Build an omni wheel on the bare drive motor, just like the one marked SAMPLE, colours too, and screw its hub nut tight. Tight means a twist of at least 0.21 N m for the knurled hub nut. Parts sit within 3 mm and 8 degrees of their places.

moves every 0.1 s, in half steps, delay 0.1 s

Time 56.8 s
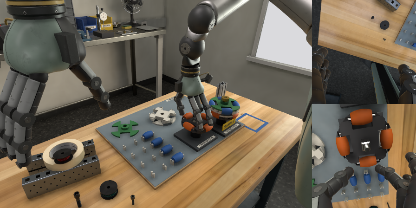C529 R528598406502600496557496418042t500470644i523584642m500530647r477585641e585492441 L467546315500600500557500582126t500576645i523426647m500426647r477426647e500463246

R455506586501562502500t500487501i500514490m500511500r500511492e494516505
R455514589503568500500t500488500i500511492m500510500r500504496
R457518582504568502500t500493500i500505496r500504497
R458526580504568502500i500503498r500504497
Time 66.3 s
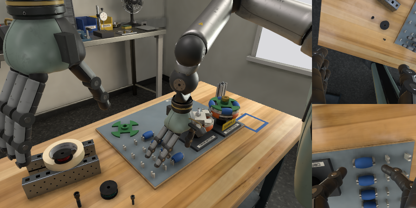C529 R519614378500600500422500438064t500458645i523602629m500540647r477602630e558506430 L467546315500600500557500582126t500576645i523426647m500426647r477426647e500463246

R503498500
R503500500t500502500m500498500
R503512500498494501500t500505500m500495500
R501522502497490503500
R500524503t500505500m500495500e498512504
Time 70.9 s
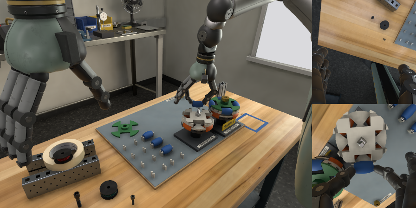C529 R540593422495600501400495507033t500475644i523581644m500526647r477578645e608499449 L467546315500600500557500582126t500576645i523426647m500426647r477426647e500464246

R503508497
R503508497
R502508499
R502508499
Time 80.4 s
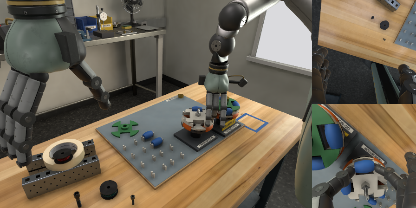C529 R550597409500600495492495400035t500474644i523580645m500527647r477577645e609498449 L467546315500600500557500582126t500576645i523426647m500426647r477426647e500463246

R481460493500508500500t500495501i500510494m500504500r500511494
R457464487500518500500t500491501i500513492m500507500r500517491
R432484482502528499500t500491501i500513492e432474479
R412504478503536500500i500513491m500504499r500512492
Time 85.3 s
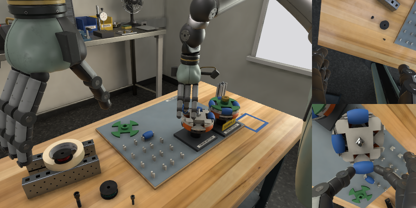C529 R527592411499600494492494401033t500475644i523578645m500525647r477580644e591492443 L467546315500600500557500582126t500576645i523426647m500426647r477426647e500463246

hold
hold
R502500499
R502504499
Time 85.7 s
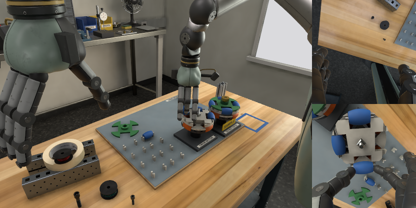C529 R528593411499600495492494400032t500475644i523578645m500525647r477580644e591492443 L467546315500600500557500582126t500576645i523426647m500426647r477426647e500463246

R500506500500502500500
R500506500
R502508499
R503508497e496500498
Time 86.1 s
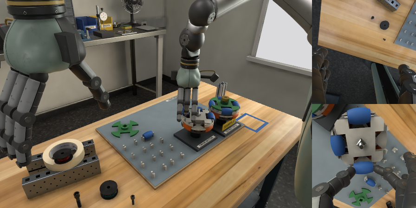C529 R527595411499600495491495401032t500475644i523578645m500525647r477580644e591493443 L467546315500600500557500582126t500576645i523426647m500426647r477426647e500463246

R503508500
R503506500
R502506499
R502508499
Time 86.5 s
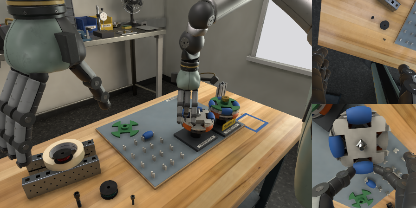C529 R527597411499600495491495401032t500475644i523578645m500525647r477580644e590493443 L467546315500600500557500582126t500576645i523426647m500426647r477426647e500464246

R502506499
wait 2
Rt500518494m500468485r500499500
Rt500506499m500488497
Rt500499500m500501500r500501500
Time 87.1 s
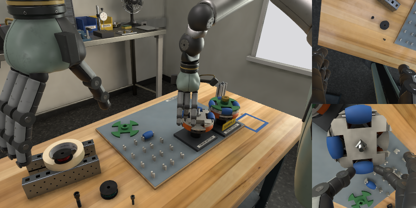C529 R527598411499600495491494401033t500475644i523578645m500525647r477580645e590494443 L467546315500600500557500582126t500576645i523426647m500426647r477426647e500464246

R503496500r500501500
R503482500t500499500m500501500
R497466497500502500500m500501500
R472470495500516500500t500496500i500509495m500504499r500508495
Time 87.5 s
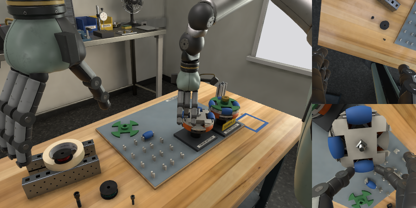C529 R527597411499600495491495401035t500474644i523578645m500527647r477581644e590494443 L467546315500600500557500582126t500576645i523426647m500426647r477426647e500464246

R439482494502532499500t500491500i500514492m500507499r500512493
R416508491503548497500t500491501i500517489m500507500r500513492e420506468
R404530490504560499500i500513491m500505500r500512491e408520463
R403544491504566499500i500510492r500509493
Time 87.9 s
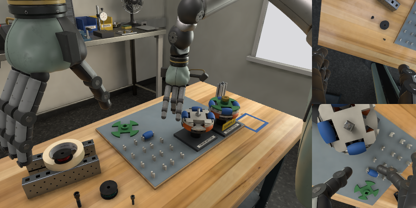C529 R516594410499600496470496405048t500467644i523591638m500532647r477591638e581493439 L467546315500600500557500582126t500576645i523426647m500426647r477426647e500463246

R414552492504564499500i500507495r500508494
R435558492503552500500
R459558495503538500500i500502498r500502498
R479550500501524502500i500501499
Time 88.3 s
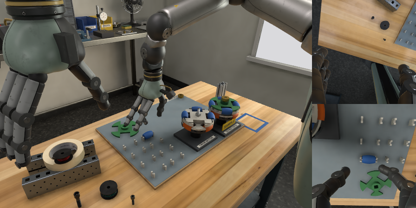C529 R497605408500600499430499428053t500464645i523602630m500535647r477601630e562502432 L467546315500600500557500582126t500576645i523426647m500426647r477426647e500464246

R494540500500512500500r500503498
R501522502
R503506500r500502498
hold
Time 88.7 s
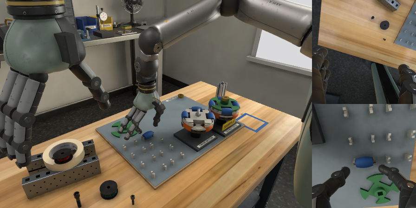C529 R493614408501600500422500437053t500464645i523603629m500535647r477602630e557509430 L467546315500600500557500582126t500576645i523426647m500426647r477426647e500464246

hold
R503512500498496504500t500502500m500498500
R502524499498492507500t500505500m500495500
R502526499498494504500m500495500e496514501
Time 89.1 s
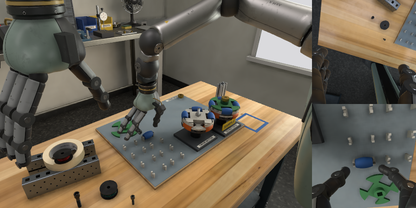C529 R494615408499600499423499436053t500465645i523603629m500535647r477603629e558510431 L467546315500600500557500582126t500576645i523426647m500426647r477426647e500464246

R501518502t500505500m500495500e496506498
R500508500t500505500m500495500
Rt500505500m500494500
Rt500500499m500494500
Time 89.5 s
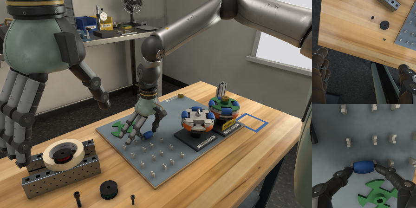C529 R493619408498600498425497434042t500470645i523603629m500529647r477603629e557511431 L467546315500600500557500582126t500576645i523426647m500426647r477426647e500464246

Rt500499500m500494500
Rm500494500
Rt500511498i500498502m500486496r500498502
Rt500521494i500494505m500472488r500494505
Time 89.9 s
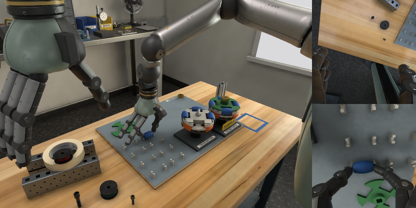C529 R493619408498600498425497434038t500469645i523603629m500525647r477603629e557511431 L467546315500600500557500582126t500576645i523426647m500426647r477426647e500464246

Rt500528490i500494505m500461480r500494505
Ri500494505r500494505
Rt500527490i500494505m500460479r500494505
Ri500493505r500494505
